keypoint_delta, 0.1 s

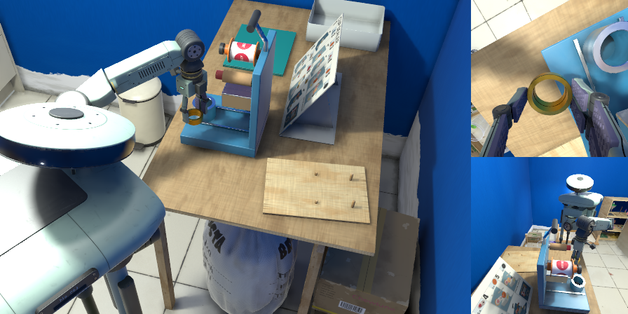R -111 1032 1182, 0 100 -1, 64 1 77, 58. Base. Camera 1196, 2 72 69, 100 -2 0

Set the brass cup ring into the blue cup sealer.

R500502562511500499488500504 B500500500
